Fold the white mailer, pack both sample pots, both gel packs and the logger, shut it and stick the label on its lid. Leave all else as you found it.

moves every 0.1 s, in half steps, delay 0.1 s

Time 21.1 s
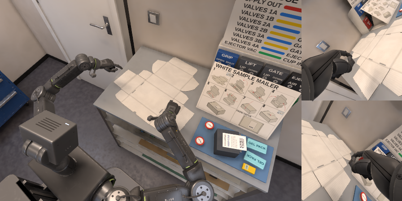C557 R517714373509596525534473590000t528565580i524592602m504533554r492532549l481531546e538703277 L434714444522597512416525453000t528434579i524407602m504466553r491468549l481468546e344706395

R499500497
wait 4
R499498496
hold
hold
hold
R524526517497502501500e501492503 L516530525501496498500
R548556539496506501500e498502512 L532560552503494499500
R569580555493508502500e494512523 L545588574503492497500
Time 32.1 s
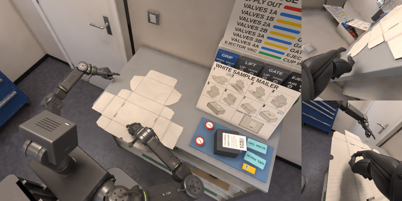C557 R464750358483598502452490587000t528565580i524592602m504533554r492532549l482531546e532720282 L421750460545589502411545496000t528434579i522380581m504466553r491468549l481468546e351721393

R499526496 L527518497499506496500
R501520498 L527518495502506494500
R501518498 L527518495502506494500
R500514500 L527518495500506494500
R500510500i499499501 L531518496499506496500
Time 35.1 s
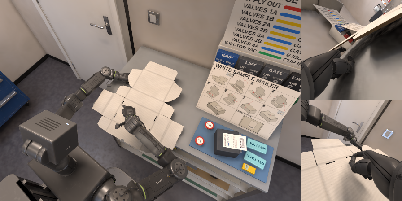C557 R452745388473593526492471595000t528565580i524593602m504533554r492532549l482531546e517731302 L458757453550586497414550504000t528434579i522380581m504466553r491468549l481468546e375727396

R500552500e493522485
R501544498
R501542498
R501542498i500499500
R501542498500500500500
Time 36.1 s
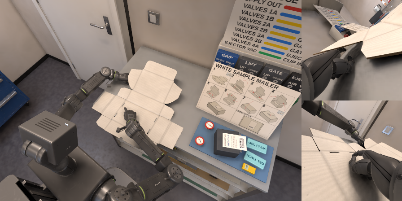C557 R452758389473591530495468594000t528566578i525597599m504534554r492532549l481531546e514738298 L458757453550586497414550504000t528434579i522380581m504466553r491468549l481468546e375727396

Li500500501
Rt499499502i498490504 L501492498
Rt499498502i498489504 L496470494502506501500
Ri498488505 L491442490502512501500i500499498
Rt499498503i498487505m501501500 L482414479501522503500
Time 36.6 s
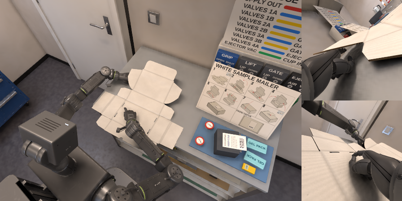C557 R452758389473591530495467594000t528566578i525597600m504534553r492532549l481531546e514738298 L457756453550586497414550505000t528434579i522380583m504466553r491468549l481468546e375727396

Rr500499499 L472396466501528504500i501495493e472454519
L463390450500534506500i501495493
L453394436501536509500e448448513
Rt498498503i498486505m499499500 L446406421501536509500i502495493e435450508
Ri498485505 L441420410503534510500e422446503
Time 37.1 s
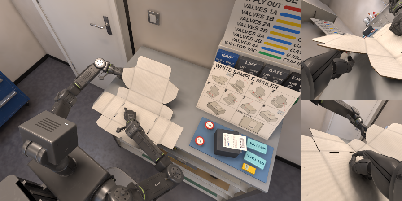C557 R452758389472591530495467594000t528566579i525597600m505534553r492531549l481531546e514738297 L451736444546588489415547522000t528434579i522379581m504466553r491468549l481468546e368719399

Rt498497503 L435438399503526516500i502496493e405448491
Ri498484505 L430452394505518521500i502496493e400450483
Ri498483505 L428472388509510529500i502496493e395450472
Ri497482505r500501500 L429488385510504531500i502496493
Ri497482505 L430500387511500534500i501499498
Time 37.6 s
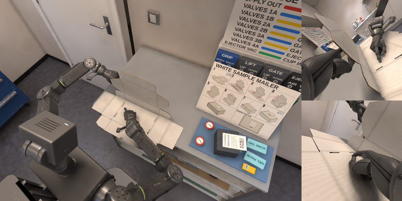C557 R452758389472591531495467594000t527566579i525596600m504533553r492531549l482531545e514738297 L438726425532594488413534536003t527435579i524373573m504466553r491468549l481468546e350709397

Rt499497503i497481505 L435512393511494534500i499504506
L444518409510490531500i498505508
Ri498480505 L457520427509488529500
L473512452506492519500i499501501
Li500501501
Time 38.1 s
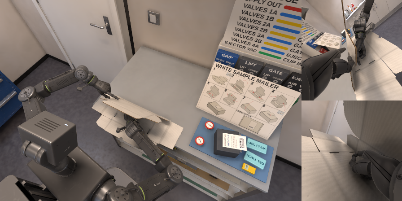C557 R452758389472591531495467594000t527566579i524596600m504533553r492532549l482531546e514738297 L425728407512599497406512533000t527434579i523378580m504466553r491468549l481468546e334700390

Rt499497504i497480505 L496502488501498504500i500502501
Ri497479506 Li500501501
hold
Ri497478506 L501500498
Rt499497503i497476506
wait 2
Ri497476505 L502502501
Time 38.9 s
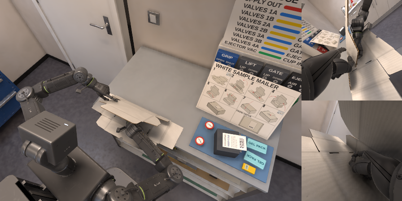C557 R452758389472591531495466594000t527565580i525595601m504533553r492532549l482531546e514738297 L424729405509600497405509531000t527434579i523379581m504466553r491468549l481468546e332699389

Ri497475505
hold
Ri497474505 L501500498
hold
Ri496474505
hold
Ri496473505 L513494517498504493500i502528521
L533488550492508480500i502527520
Rt500498502i496472505 L555484584488510470500t500500501i500523515
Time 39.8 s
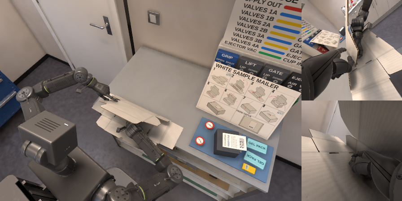C557 R452757389472591531495466594000t527565580i525594601m504533553r492532549l482531546e514739297 L425729406510599497406510532000t528434579i523385587m504466553r491468549l481468546e332699389

L567486603486510463500i500511505
L575494610487508461500i500506502
Ri496471505 L576506613488502464500i501505502
R499518496t499499501 L575524615490496469500i500501500e609542533
L570542611493486474500i500498499
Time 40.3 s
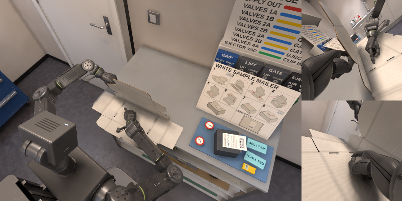C557 R452757389472591531495466594000t528565580i525594601m504533553r492532549l482531546e514739297 L437727425531594487413534535000t528434579i524410603m504466553r491468549l481468546e348709396

Ri495470505 L560558609497478480500
L546572606499470485500
L514574603500468489500i500499500
L471566598500472494500
Ri496469504 L429550583501474498500
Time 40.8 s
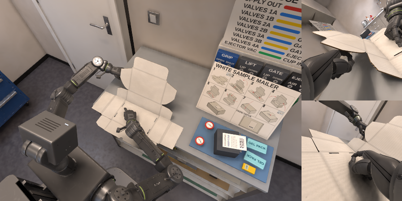C557 R452757389472591531495466594000t527565580i524594601m504533553r492532549l481531546e514739297 L448738446546588487415548522000t528434579i524408602m504466553r491468549l481468546e366716400

L401532562501472503500
Ri495469504 L386510533502466507500e403492480
Rt500500501i495469504 L384490502502460513500
L387474476501458515500
L392466458500456517500
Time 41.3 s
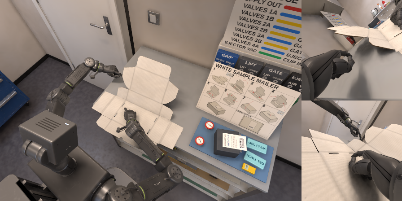C557 R452757390472591532495466594000t527565580i525593602m504533553r492532549l481531546e514739297 L431744458546589497412546504000t528434579i524408602m504466553r491468549l481468546e356716398

L398462446498454516500
Rt500500499 L406460430498454516500
L416458414497454514500
L423458402495456513500
L439464412494464511500
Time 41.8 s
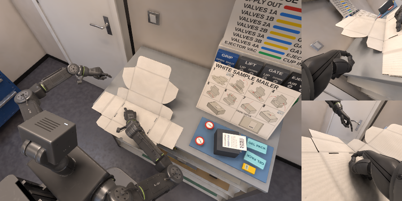C557 R452757390472591532495466594000t527565580i525593601m504533553r492532549l482531546e514739297 L410737449535593510410536475000t528434579i524408602m504466553r491468549l481468546e326698384

L463478439495476507500
Ri495469504
L495496490
L499498496
hold
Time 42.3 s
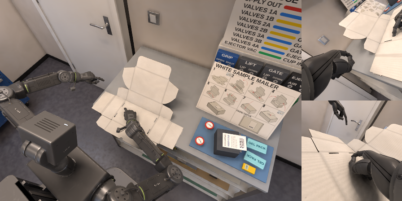C557 R452757390472591532495466594000t527565579i525593602m504533553r492532549l481531546e514738297 L402733438528595514414531459000t528434579i524408602m504466553r491468549l481468546e318678374

hold
R499516496 L501496498
R499506496i494470504e500486506 L500486500e498498499
R499492496e500470506 L500472500e498482499
R500472494e500454506 L501456498e498464499
R500454494i496473503e500444506 L501440496e500450500
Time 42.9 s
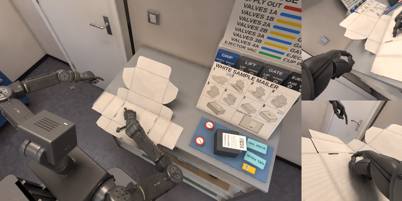C557 R452757390472591531495466594000t527565579i523589603m504533553r492532549l481531546e514737297 L402731438528595513414531459000t528434579i524408602m504466553r491468549l481468546e318677374

R499442496i497478501e501438509 L501432496e500444500
R499438497e501438509 L501434498e500444500
R501438498i502514499e500440506 L499438497e500446500
R501442498i503520498e499442502 L499442497e499446502
R501442498i503519498e499442502 L499442497e501444503
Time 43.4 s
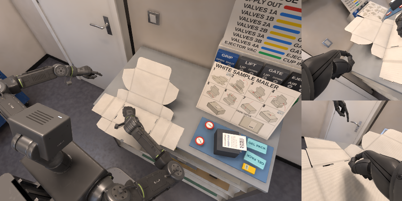C557 R452746389473592528495469595000t528564580i519568606m504533553r492532549l482531546e514726298 L402719438528595513414531459000t528434579i524408602m504466553r491468549l481468546e318667374

R501442496i503510498e499442502 L501442496e501446503
R499444496i502509498e499444502 L501442496e501446503
R501444496e500444500 L501444496e501448503
R501444498e499444502 L501444498e501446503
R501446498e499444502 L501446498e501448503
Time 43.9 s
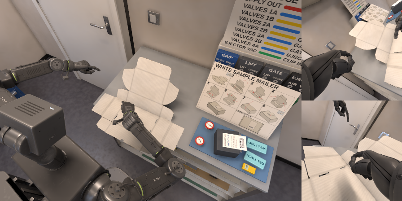C557 R452735389473592528495469595000t527565579i524592603m504533553r492532549l482531546e514715298 L402708438528595513414531459000t528434579i524408602m504466553r491468549l481468546e318655373

R501448498i500500499e497446501 L499446497e501448503
R499448497e498446499 L499448496e501450503
R499456497e497448497 L499454496e501450503
R499468496e497460497 L501466496e501464504
Le504478506
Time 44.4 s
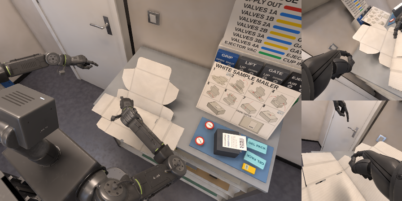C557 R452725389473592528495469595000t527565579i524592602m504533553r492532549l482531546e514704298 L402698438528595513414531459000t528434579i524408602m504466553r491468549l481468546e318645374

R501492496
hold
hold
hold
hold
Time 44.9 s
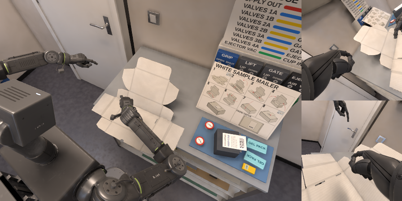C557 R452723389473592528495469595000t527565579i524592602m504533553r492532549l482531546e514701298 L402696438528595513414531459000t528434579i524408602m504466553r491468549l481468546e318642374

B498500504
B492500517
B484501534
B479501546
B479501545
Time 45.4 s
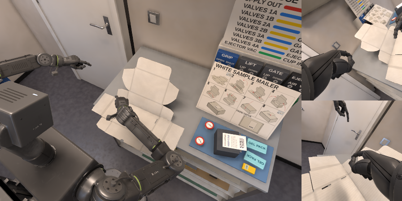C557 R442723389471592526488469595000t527565579i524592602m504533553r492532549l482531546e511701300 L390696434527595515417531454000t528434579i524408602m504466553r491468549l481468546e311641366

B484501533
B493500515
hold
hold
hold
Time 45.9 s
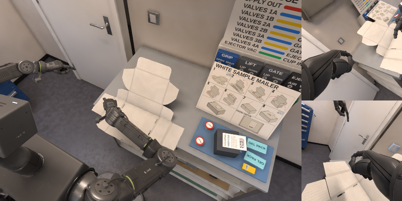C557 R430723386469592524481469593000t527565579i524592602m504533553r492532549l482531546e505701305 L374695427526595517421531447000t528434579i524408602m504466553r491468549l481468546e300642352

hold
hold
hold
hold
hold
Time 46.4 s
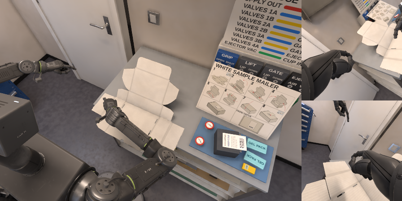C557 R430723386469592524481469593000t527565579i524592602m504533553r492532549l482531546e505701305 L374695427526595517421531447000t528434579i524408602m504466553r491468549l481468546e300641352

hold
hold
R499500496 L500500494
R503508499497498497500 L507508488500496500500
R506516502496496494500 L514518480500492500500
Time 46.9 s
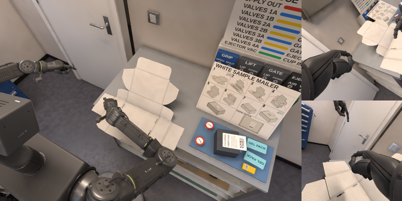C557 R430723386469592524481469593000t527565579i524592602m504533553r492532549l482531546e505701305 L374696427526595517421531447000t528434579i524408602m504466553r491468549l481468546e300641352

R508522503495496492500 L520526473500488500500
R508524503493496489500 L522530470503488499500
R506526502493494489500 L516530474504484499500e520448514
R506524502493494489500 L516528468501488498500e520454514
R506520502495494490500 L517526464499492497500e496512499
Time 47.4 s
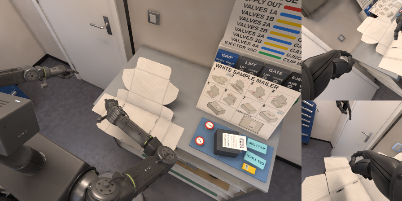C557 R431728387474595519476475594000t527565579i524592602m504533553r492532549l482531546e505700306 L377701423523595521426531440000t528434579i524408602m504466553r491468549l481468546e302636352

R506514502497496490500 L528524465499494497500e480564491
R504512501496496492500 L528522470501494498500e476580489
R501510503496496492500 L526522475503492499500
R503510503 L523522477503492499500
R505510504498496493500 L522522476503490499500
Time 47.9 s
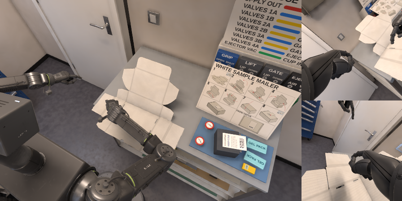C557 R432731388479597516472479594000t527565579i524592602m504533553r492532549l481531546e505699308 L381706417524595521429532437000t528434579i524408602m504466553r491468549l481468546e300643351

R506510502498496493500 L520522475503490499500
R507516505497494490500 L524534464502486501500
R509528510495492485500 L531558445503478499500
R512540515493488478500 L535578428505472498500
R513552516492486476500 L532592418508466495500
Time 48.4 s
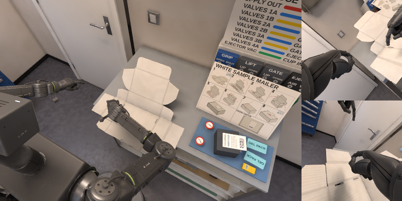C557 R434735389485598513467483593000t527565579i524592602m504533553r492532549l481531546e504697310 L385715411521595524436532430000t528434579i524408602m504466553r491468549l481468546e299649352

R510560514493488478500 L522596412511464493500
R508566507495492485500 L505598410512464491500
R505560504 L492600410512466490500
R503552499 L484602409512466491500
R501542498 L486604416514466492500
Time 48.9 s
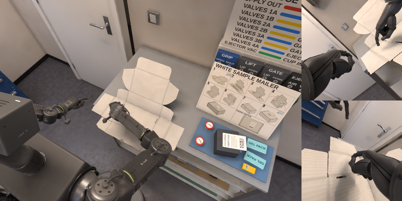C557 R436747392496600508459491591000t527565579i524592602m504533553r492532549l482531546e500697314 L387735395518592535456540420000t528434580i524408602m504466553r491468549l481468546e304662359

R501536498 L491606426514466492500
R501530498 L500610447515468493500e551632495
R501528498e494506500 L514610467517472495500e547640464
R501522496 L517592483514476497500e536622449
R501516496i500499501 L510558489e520580456
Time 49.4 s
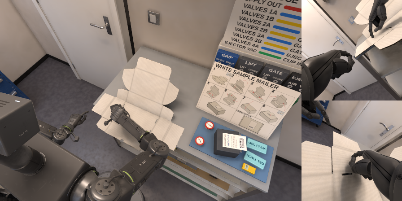C557 R435753392496600508459491591000t527565579i524594601m504533553r492532549l482531546e498700313 L387756384514587548476550417000t528434580i524408602m504466553r491468549l481468546e312685360

Ri501498501
R500512500497500497500i501498501 L500510500
Ri501496502 L499504502
hold
hold
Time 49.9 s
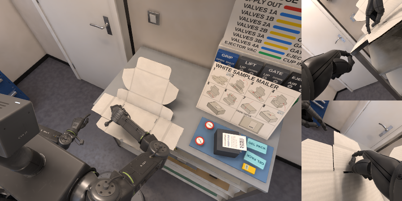C557 R436754392495599510459489591000t527565579i525597600m504533553r492532549l482531546e498700313 L387761383512585551480552417000t528434580i524408602m504466553r491468549l481468546e315695354

Ri500494503
Ri500493503
Ri500492503
L497498501
Ri500491504
Ri500490504
Ri500489504
Ri499488504
Ri499488504
L502502501
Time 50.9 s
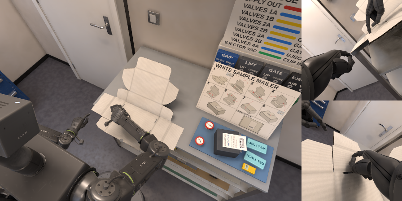C557 R435754392495599510459488591000t527565579i524595601m504533553r492532549l481531546e498700313 L387761384512585550480552417000t528434580i524408602m504466553r491468549l481468546e315695355

Ri499487504 L510512512e507512494
L521522529e512524490
Ri499486504 L535524543e518532485
L543514552e521536484
Ri499485504 L540494549e514526486
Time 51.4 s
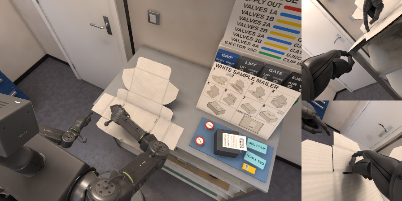C557 R435754392495599510459488591000t527565579i524595601m504533553r492532549l482531546e498700313 L391764388512586550480552417000t528434580i524408602m504466553r491468549l481468546e316698353

L529472543500502500500
L514452531497512501500
Ri500485505 L503438520495522502500
L500432513490534503500
Ri501483505 L502432507488540504500i501497499
